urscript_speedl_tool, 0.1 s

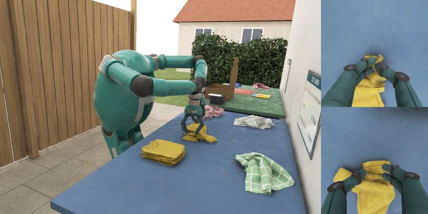R 183 417 1085, 1 100 0, -95 1 31, 35, tips 0 -27 145, 12 25 147, -12 25 147. L 244 418 1282, 2 100 1, 99 -2 13, 0, tips 0 7 146, 12 -4 148, -12 -6 145. Base. Camera 1290, 1 26 97, 100 -4 0

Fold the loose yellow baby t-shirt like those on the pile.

speedl(in_tool([-0.004, 0.000, 0.051, 0.00, 0.00, 0.00]), a=5) # right
rq_move(184) # right
set_thumb([0.000, 0.000, 0.000]) # right
set_index([0.000, 0.000, 0.000]) # right
set_middle([0.000, 0.000, 0.000]) # right
speedl(in_tool([0.000, 0.000, 0.000, 0.00, 0.00, 0.00]), a=5) # left
rq_move(255) # left
set_thumb([0.000, 0.000, 0.000]) # left
set_index([0.000, 0.000, 0.000]) # left
set_middle([0.000, 0.000, 0.000]) # left
set_base([0.000, 0.000, 0.00])
